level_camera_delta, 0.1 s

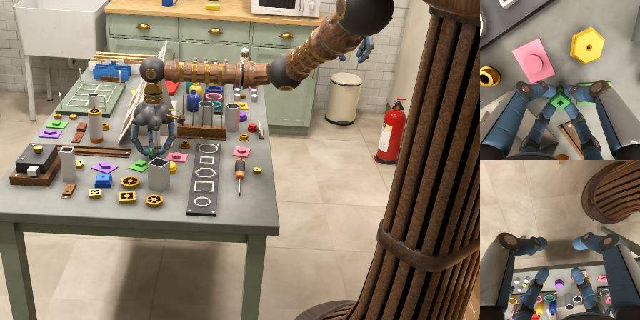R 449 565 1903, 0 100 0, -78 0 -62, 69, tips 0 -45 179, 44 0 179, 0 44 179, -44 0 179. L -237 840 1583, 0 100 0, 29 0 -96, 29, tips 0 24 178, 24 0 179, 0 -24 178, -25 0 178. Base. Camera 872, 3 48 88, 100 -6 0

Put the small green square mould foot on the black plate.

R501500500500500500499t500500500i500500500m500501500r499500500 L507465490500503500485t500487493i480500490m500519490r519500490
